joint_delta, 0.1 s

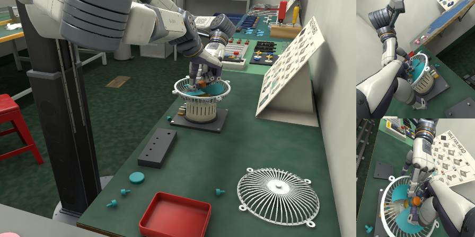R joints 81 35 -104 119 50 -47 41, 432 0 109, 1 -1 -100, 54 84 0, 18, tips 17 24 107, 17 70 108, 7 43 74, -10 40 66, -21 39 59. L joints 30 44 -45 109 97 -61 -58, 417 72 99, 0 -34 -94, 6 94 -34, 63, tips 15 6 125, 15 -102 125, 6 -43 74, -10 -41 66, -21 -39 60. Torso joints 728. Base. Camera 628 -820 459, -28 83 -48, 95 32 0

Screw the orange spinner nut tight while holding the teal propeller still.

R505498497486523513480501t500500500i500500500m500500500r500500500l500500500 L514491473488450491532485t500500500i501535502m500499501r500500500l500500500 T499 B500500500
